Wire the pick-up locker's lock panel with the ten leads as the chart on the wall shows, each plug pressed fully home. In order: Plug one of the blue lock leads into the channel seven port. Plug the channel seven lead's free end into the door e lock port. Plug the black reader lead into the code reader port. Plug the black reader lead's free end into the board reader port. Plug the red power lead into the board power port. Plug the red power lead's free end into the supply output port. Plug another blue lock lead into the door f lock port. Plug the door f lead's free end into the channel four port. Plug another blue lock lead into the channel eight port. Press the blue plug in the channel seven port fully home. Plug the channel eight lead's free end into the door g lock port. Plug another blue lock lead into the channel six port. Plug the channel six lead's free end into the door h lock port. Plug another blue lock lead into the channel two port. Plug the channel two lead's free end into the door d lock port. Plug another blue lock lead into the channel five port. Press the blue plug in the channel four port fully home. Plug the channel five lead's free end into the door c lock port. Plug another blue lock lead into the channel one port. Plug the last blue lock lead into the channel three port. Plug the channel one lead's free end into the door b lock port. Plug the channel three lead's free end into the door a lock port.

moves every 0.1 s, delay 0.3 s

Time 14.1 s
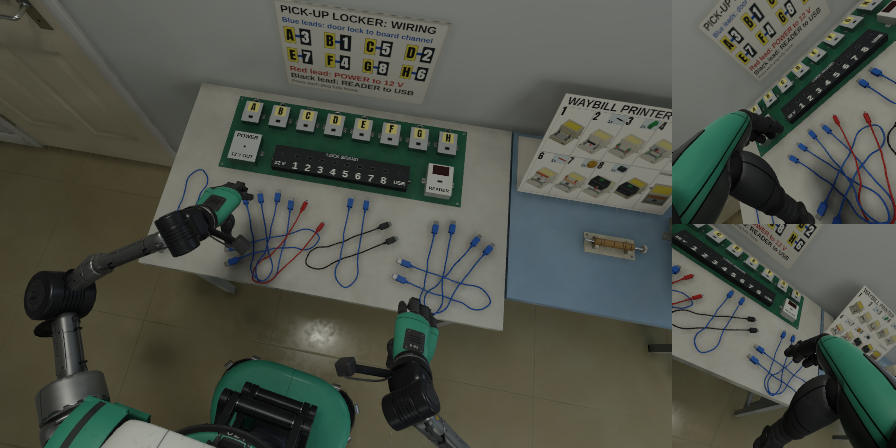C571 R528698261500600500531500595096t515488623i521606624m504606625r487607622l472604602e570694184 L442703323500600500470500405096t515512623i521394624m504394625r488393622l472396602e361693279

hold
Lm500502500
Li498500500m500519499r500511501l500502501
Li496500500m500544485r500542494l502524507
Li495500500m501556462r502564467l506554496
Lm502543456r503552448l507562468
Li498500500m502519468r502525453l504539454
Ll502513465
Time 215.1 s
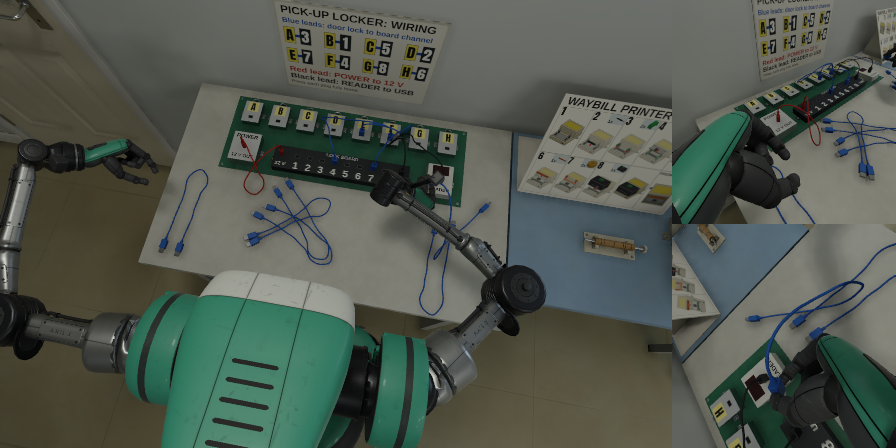C571 R556731358535551579555557439002t516536624i515561626m507545563r490543556l478542551e585692283 L383712354553580471446506416009t515471624i515436626m507457574r490460566l479461559e347681266

R476506520488478481500e470466524
R475509520488479481500e467470523
R475512520489480482500e467481521
R475516520489482484500
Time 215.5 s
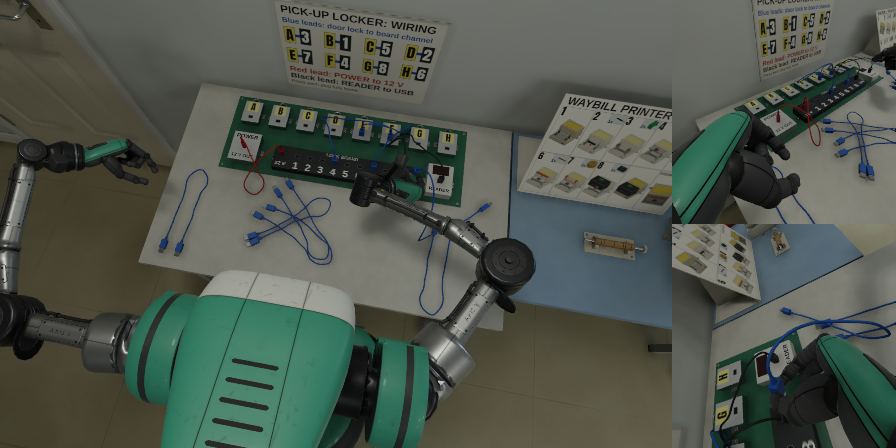C571 R546734366524556579584528454002t516536624i515561626m507545563r490543556l478542551e575678292 L383712354553580471446506416009t515471624i515436626m507457574r490460566l479461559e347681266

R478523518493488490500
R481529514496494496500
R488529508499498499500
R494524504
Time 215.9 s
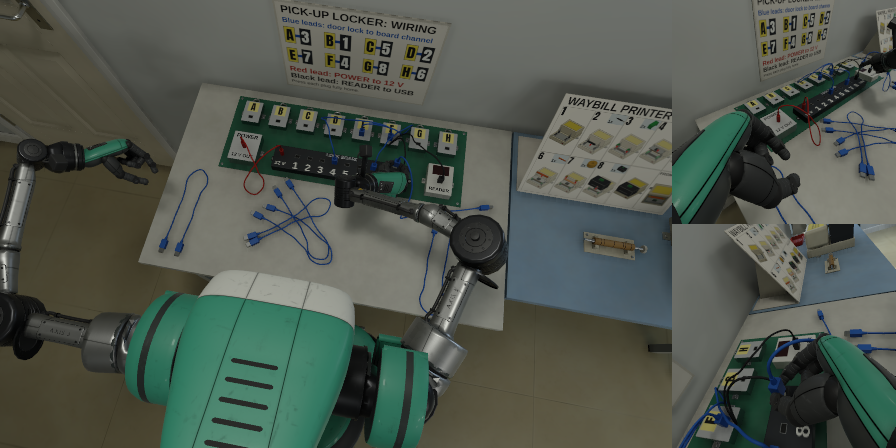C571 R536741374518562576597503474002t516536624i515561626m507545563r490543556l478542551e562675301 L383712354553580471446506416009t515471624i515436626m507457574r490460566l479461559e347681266

R498514501t501522491i504476490
Rt500514495i503484494r500501500
R500501499t500511497i500487496
hold
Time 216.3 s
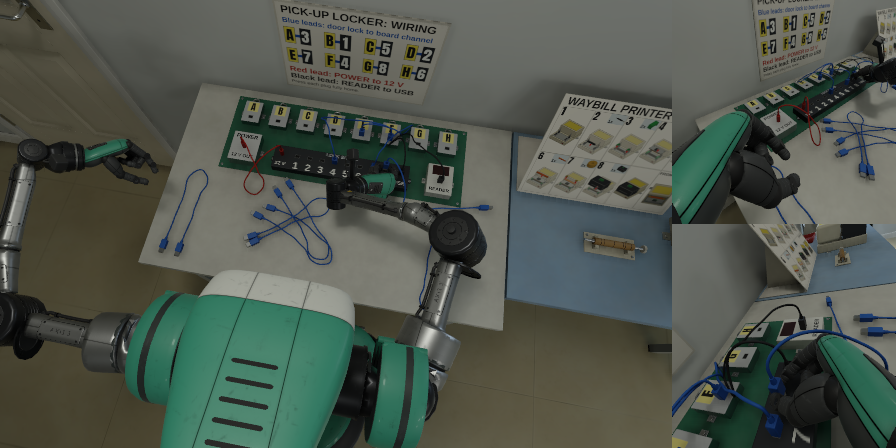C571 R533750377518562576597502476002t516536624i517561626m507545563r490543556l478542551e557681304 L383712354553580471446506416009t515471624i515436626m507457574r490460566l479461559e347681266

hold
Ri502486495
hold
hold
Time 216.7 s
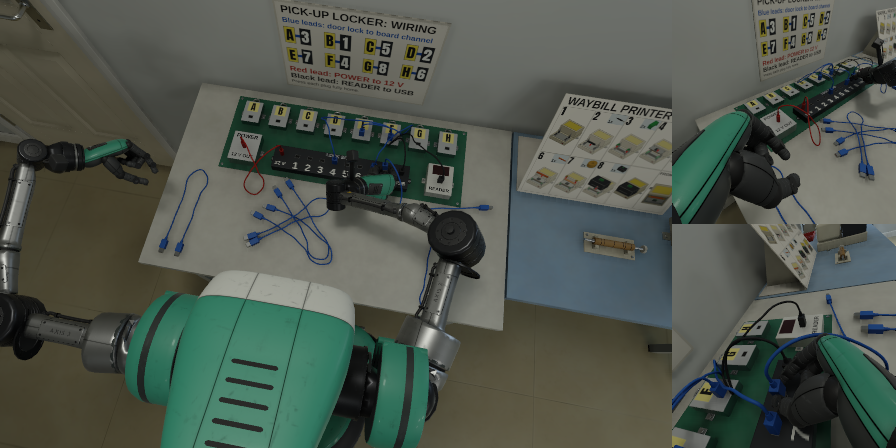C571 R532751377518562576597502476003t513535624i515561626m507545562r490543556l478542551e557681304 L383712354553580471446506416009t515471624i515436626m507457574r490460566l479461559e347681266

hold
hold
hold
hold
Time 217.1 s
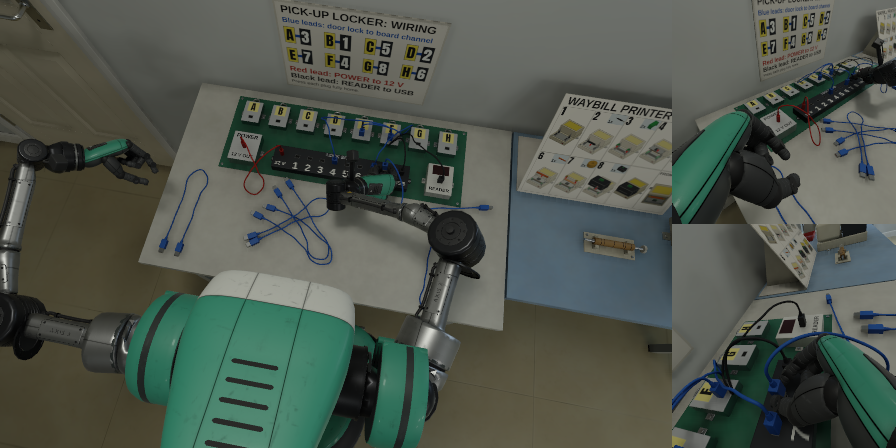C571 R532751377518562576597502476003t514534625i516560626m507545562r490543556l478542551e557681304 L383712354553580471446506416009t515471624i515436626m507457574r490460566l479461559e347681266

R502501501500499502500
R504502502500499504500
R504503501501498505500
R503503500501498505500
R502502500
hold
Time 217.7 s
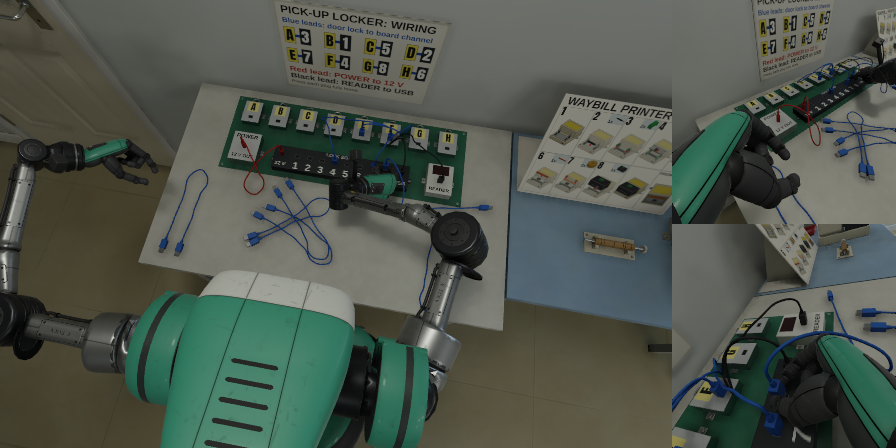C571 R533752377515563576597505477003t514534625i516560626m507545562r490543556l478542551e558681303 L383712354553579471446506416009t515471624i515436626m507457574r490460566l479461559e347681266

hold
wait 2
R500501499501500501500
R500502499501501502500
R500504499
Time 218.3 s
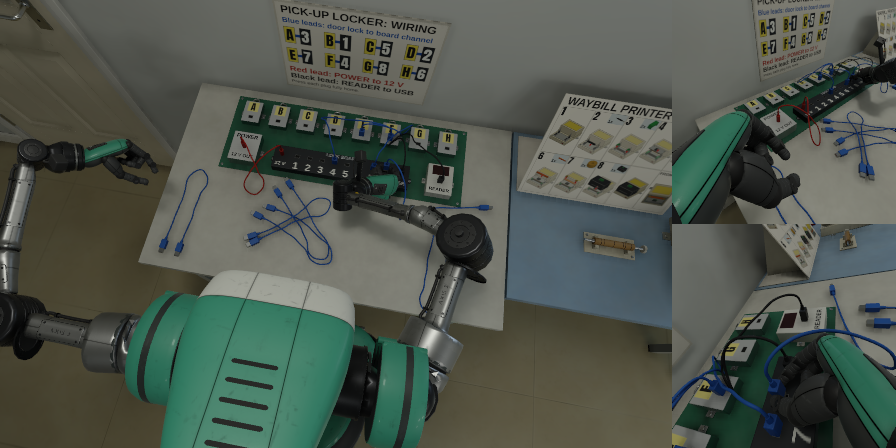C571 R534752377511563577597509478003t514534625i516560626m507545562r490543556l478542551e560681302 L383712354553580471446506416009t515471624i515436626m507457574r490460566l479461559e347681266

R500504500
R500505500
R500505500
hold
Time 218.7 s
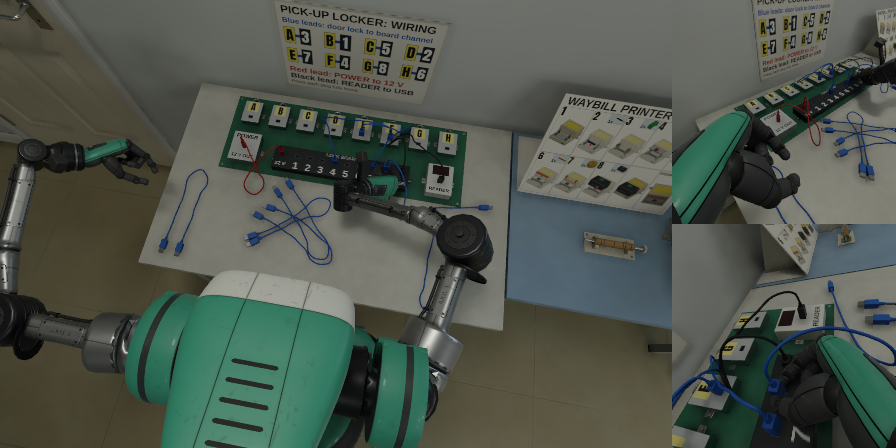C571 R534754377511563577597511478003t514534625i516560626m507545562r490543556l478542551e560682302 L383712354553580471446506416009t515471624i515436626m507457574r490460566l479461559e347681266

Rt501516494i502485495
Rt502519493i503483494
Rt502521492i504480493
Rt502523491i504477491
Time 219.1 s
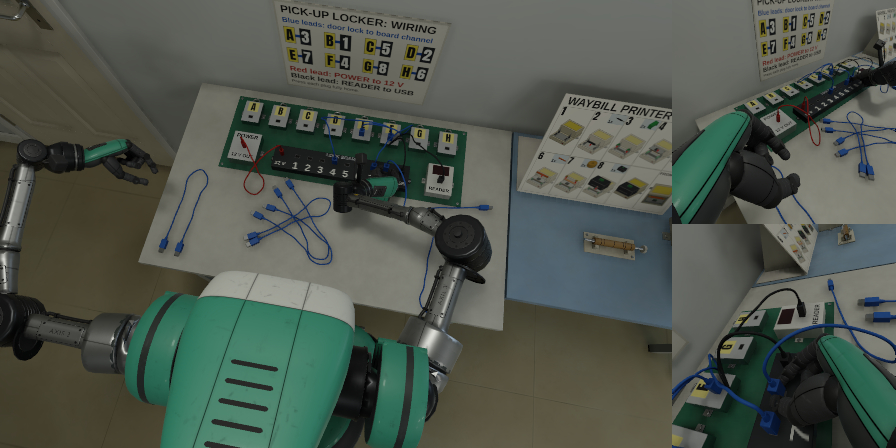C571 R534755377511562578597511478003t515534625i516560626m507545562r490543556l478542551e560683302 L383712354553580471446506416009t515471624i515436626m507457574r490460566l479461559e347681266

Rt502524490i504475489
Rt502526489i503474488
hold
hold
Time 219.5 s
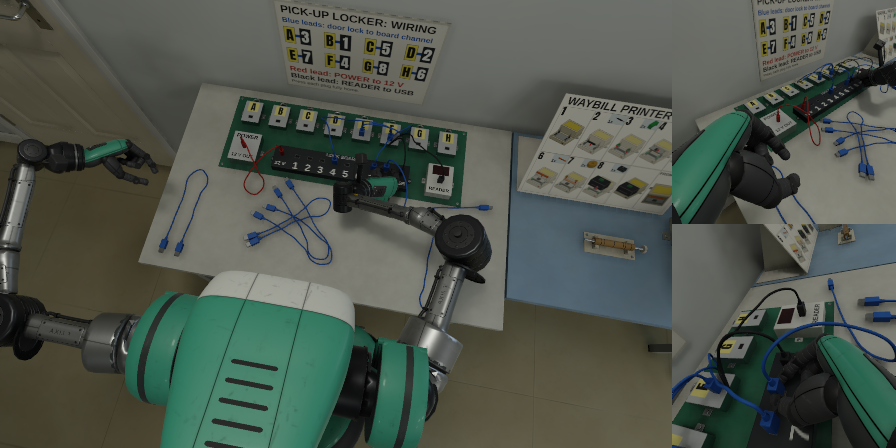C571 R534755377511562577597511478002t515535624i515560626m507545562r490543556l478542551e560683302 L383712354553580471446506416009t515471624i515436626m507457574r490460566l479461559e347681266

R498503500499499498500t503529487i506470486
R497504501498498496500t504532485i507468484
R496506501t504533484i507467483
R496508501
